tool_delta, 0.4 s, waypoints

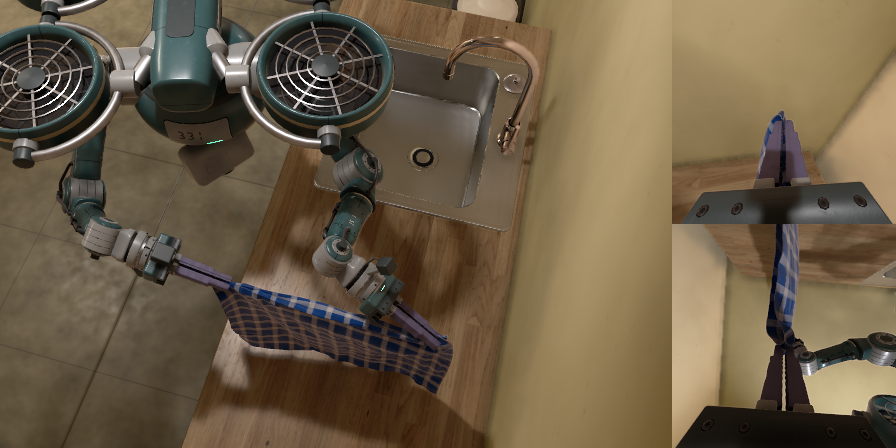R -204 1108 425, 92 27 -28, 29 0 96, 3. L 170 1109 319, 77 27 -57, -48 -34 -81, 3. Camera 1458, 0 90 44, 100 0 0

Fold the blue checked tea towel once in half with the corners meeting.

R497494499500499500502 L503505502499501500502
